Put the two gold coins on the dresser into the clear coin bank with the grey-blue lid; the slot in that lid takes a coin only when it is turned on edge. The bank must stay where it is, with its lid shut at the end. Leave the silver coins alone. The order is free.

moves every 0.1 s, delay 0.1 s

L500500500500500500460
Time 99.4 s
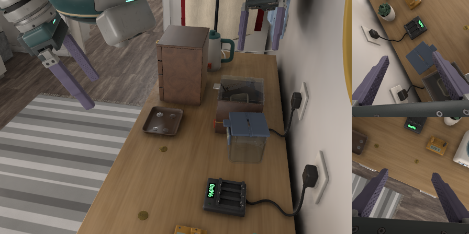C537 R465575368538592508511504401080e399551379 L554582425485582444423526558080e552550510

L497501498500500500460
L493503494501500500460
L486508488503501500500
L478512481507503500500
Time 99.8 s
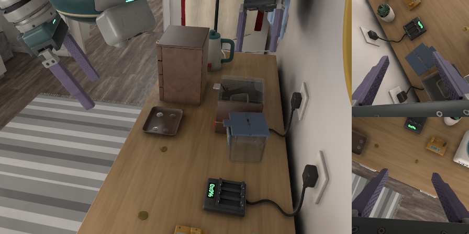C537 R465575368538592508511504401080e399551379 L551584422485583446424525559071e552554506

L471517478511506499464
L468520477515509497500
L467524479518513494500
L468526482518516493500
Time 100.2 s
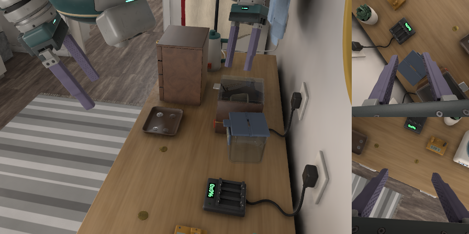C537 R465575368538592508511504401080e399551379 L537592413483593467433514573040e551561482

L468530485516519492500
L468532487515521490500e484499456
L469534490513524487500e482498461
L471537493510527486500
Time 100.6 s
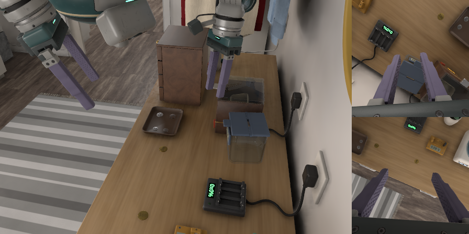C537 R465575368538592508511504401080e399551379 L524606407492600494461502592035e544561462

L471539496508529485500
L472539499505531484500
L473538502502532484500
L475537504499531484500
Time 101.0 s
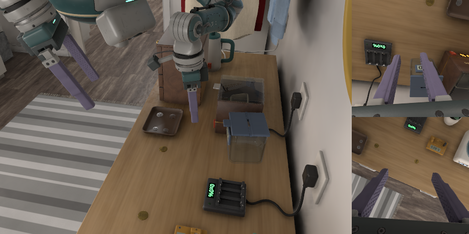C537 R465575368538592508511504401080e399551379 L512623407516599501506498600035e533567452

L477535506496531484500
L478534509494531485500
L480532511492530486500e490514504
L482530513491528487500e492513505
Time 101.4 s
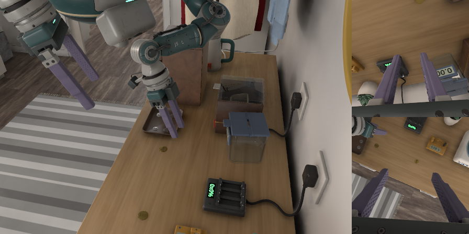C537 R465575368538592508511504401080e399551379 L502638410535592481550499587035e527574452

L483529515490526488500
L483529518490525490500
L484527519492519493500
L487524520495510496500
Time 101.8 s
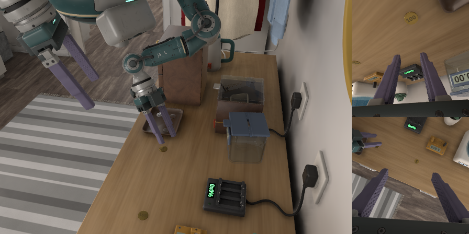C537 R465575368538592508511504401080e399551379 L495651418537581456577500564035e523581456

L490518517498504498500
L494512512
L498507506
L500502502500500501500
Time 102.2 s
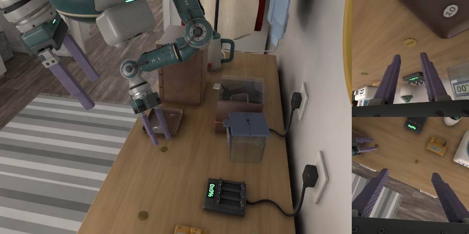C537 R465575368538592508511504401080e399551379 L492656423537580453579499561035e520585459

hold
L500500500
hold
L501502499
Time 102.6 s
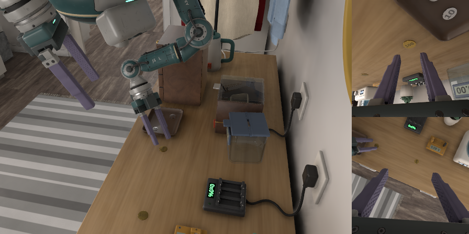C537 R465575368538592508511504401080e399551379 L492657423537580452579500561035e520585459

L502504498
L502508497
L502512497
L502512498
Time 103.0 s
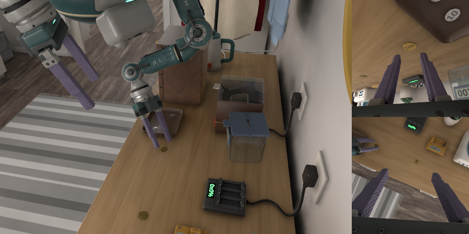C537 R465575368538592508511504401080e399551379 L493660422537580452579500561035e519586460

L501508499
L500505499
L500503500
L500502500
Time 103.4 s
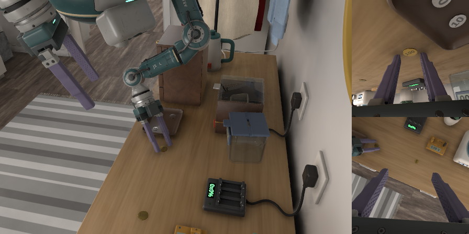C537 R465575368538592508511504401080e399551379 L493663422537580452579500561035e518587460

L500502500
hold
L500501500
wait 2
L500501500500500500486
hold
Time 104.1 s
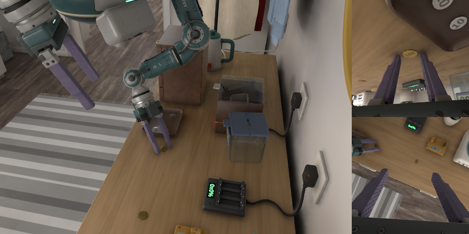C537 R465575368538592508511504401080e399551379 L493663422537580452579500561035e518587460

hold
hold
L500501500
hold
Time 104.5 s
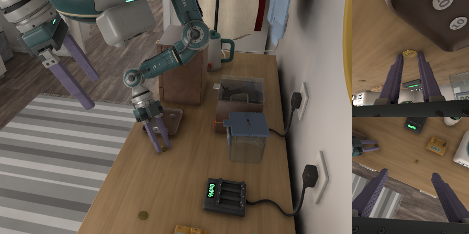C537 R465575368538592508511504401080e399551379 L493663422537580452579500561025e518587460

L500500500500500500495
L501495498
L503488495501502499500
L507479489505507494500
L512472484510513488500
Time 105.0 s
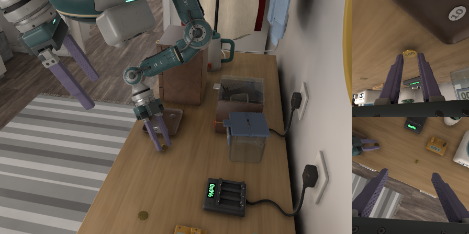C537 R465575368538592508511504401080e399551379 L495658419537580453582495557025e520584458

L515471482516520483500e506473473
L517474483520526479500e502469470
L519475484523529478500
L521476486526529478500
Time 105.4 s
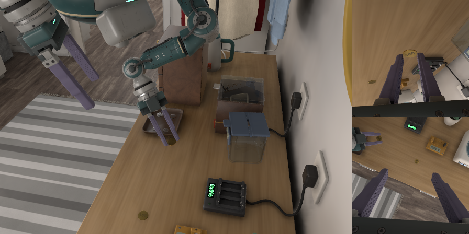C537 R465576368538592508511504401080e399551379 L502646412545580461589459518025e523572447

L523477489527529480500
L525478492528530481500
L528480496528530484500
L529481499529530485500
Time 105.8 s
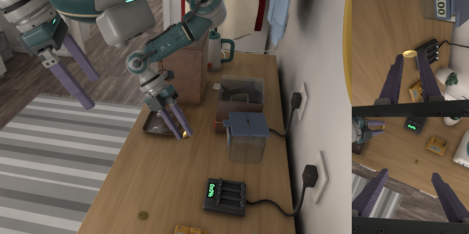C537 R465575368538592508511504401080e399551379 L513637408552581472570441460025e525558441

L530482502530529487500
L530484505531529488500
L532485507531530490500e513479505
L533487510531530492500e518487511
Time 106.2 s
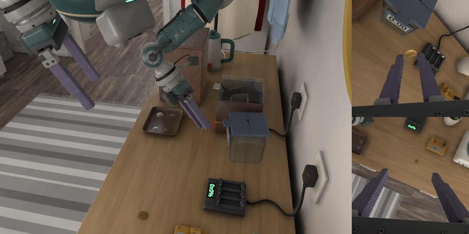C537 R465575368538592508511504401080e399551379 L526629410557581485532461413025e530546441

L534490513531529494500e520489514
L535492514527526495500e519495516
L534496514519517497500e521500520
L530501513510509499500e519503520
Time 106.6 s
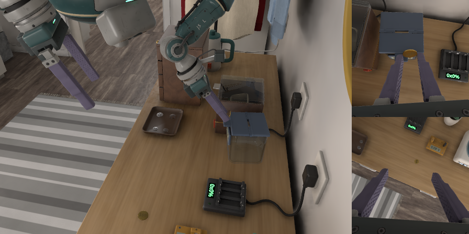C537 R465575368538592508511504401080e399550379 L541626416558581495496497400025e539544448

L520503509e513504515
L513502504
hold
L501501501
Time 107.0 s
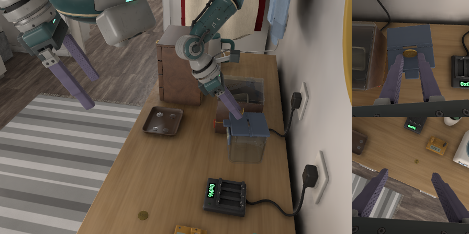C537 R465575368538592508511504401080e399551379 L547627418558581496493500400025e543545453

hold
hold
L504501499
L508502499500500501500e505504507
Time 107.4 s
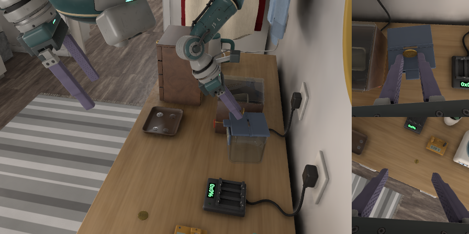C537 R465575368538592508511504401080e399551379 L548627418558581496493500400025e543545453

L512504500500500502500e508507512
L513505500500500502500e507505511
L511507499500500502500
L507509500
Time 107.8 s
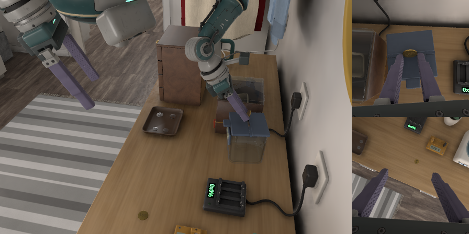C537 R465575368538592508511504401080e399551379 L553629418556583496493500400025e545547457

L504508500500500501500
L502506500
L501504500
L500504500
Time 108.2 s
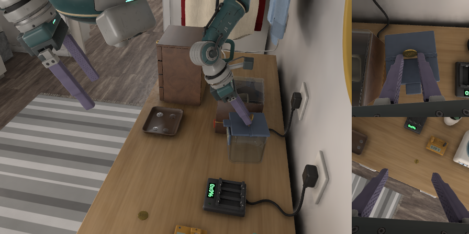C537 R465575368538592508511504401080e399551379 L554632418555583496493500400025e545549457

hold
L500502500
L500502500
hold
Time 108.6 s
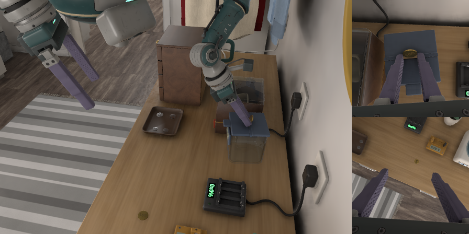C537 R465575368538592508511504401080e399551379 L554633418555583496493500400025e545549457

hold
L500500500500500500510
hold
hold
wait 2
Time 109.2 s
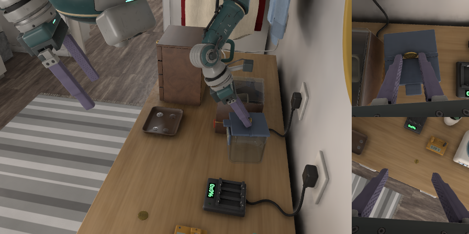C537 R465575368538592508511504401080e399551379 L554633418555583496493500400035e545549457

hold
L499500500
L496496499
L491491498
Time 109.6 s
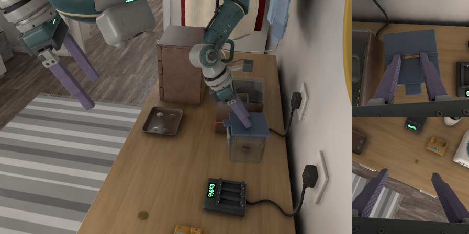C537 R465575368538592508511504401080e399551379 L553633418555583496493500400035e545549457

L481487492497498500500
L471485485493495500500
L463486478483490502500
L459488472474484504500
